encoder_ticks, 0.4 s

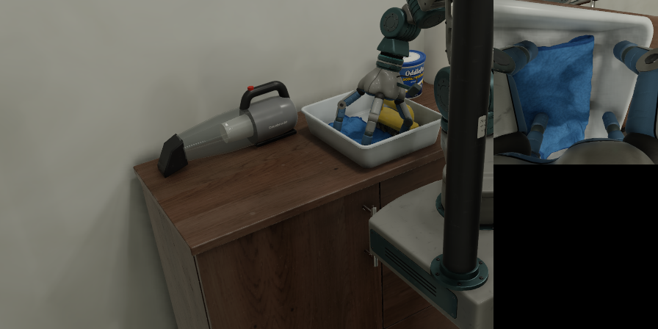R joints 36 -23 -3 141 -33 45 -39, 418 -8 46, -4 40 -91, 66 69 27, 130, tips 0 -75 158, 75 0 158, 0 75 158, -76 0 157. Torso joints 491. Camera -618 726 694, 81 -32 -48, -43 -89 -13
2460,1789,2015,3655,1676,2561,1599,130,0,-75,158,75,0,158,0,75,158,-76,0,157,491

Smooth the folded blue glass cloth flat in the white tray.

2461,1792,2006,3647,1663,2579,1612,131,0,-75,158,75,0,158,0,75,158,-73,0,158,491
